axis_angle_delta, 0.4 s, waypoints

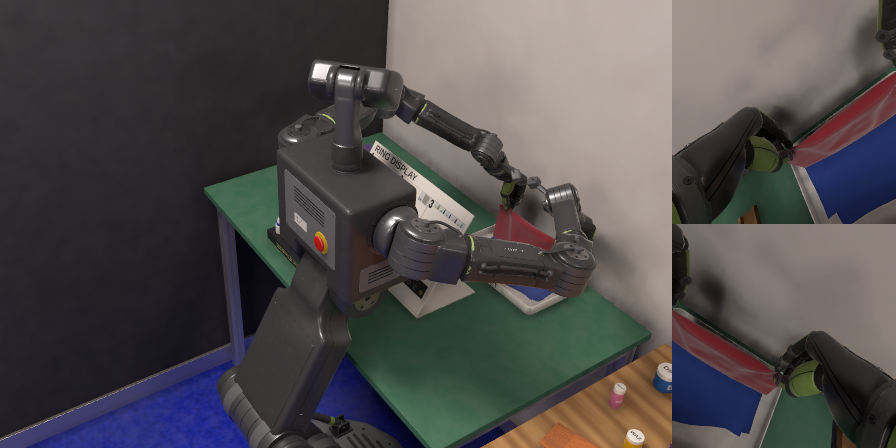R 623 -114 143, -4 11 -99, 100 5 -3, 0, tips 17 39 124, 22 53 124, 4 50 121, -12 55 122, -27 57 109. L 624 91 142, -3 3 -100, -100 7 3, 0, tips 18 -39 125, 21 -53 124, 4 -50 122, -13 -55 122, -28 -57 109. Base. Camera -722 -1112 1347, 44 68 -59, 84 -54 1

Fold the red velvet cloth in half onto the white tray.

right position: 1.4 -0.1 -0.3; rotation: 0.15 -0.97 -0.20 1.8; gripper: 0.0; thumb: 0.1 0.6 -0.1; index: -0.1 -0.6 -0.3; middle: 0.0 -0.2 -0.1; ring: -0.1 0.1 -0.1; little: 0.0 0.0 0.0
left position: 1.3 0.0 -0.4; rotation: -0.12 -0.99 -0.01 1.7; thumb: 0.1 -0.5 -0.2; index: 0.0 0.6 -0.2; middle: 0.0 0.0 0.0; ring: 0.0 -0.1 0.0; little: 0.0 0.0 0.0
base: 0.0 0.0 0.0
